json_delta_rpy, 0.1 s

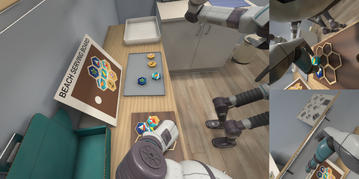R 679 -237 489, 74 67 3, 66 -74 11, 119, tips 21 -14 152, 30 130 154, 6 130 155. L 748 293 75, 28 -47 -84, 85 53 -1, 28, tips 21 -24 153, 22 -90 155, 9 -55 79. Camera 771 471 571, 10 -61 -78, -99 -2 -11

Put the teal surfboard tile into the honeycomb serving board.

{"left": {"position": {"x": 0.2, "y": 1.7, "z": -1.5}, "grip": 0.10}}
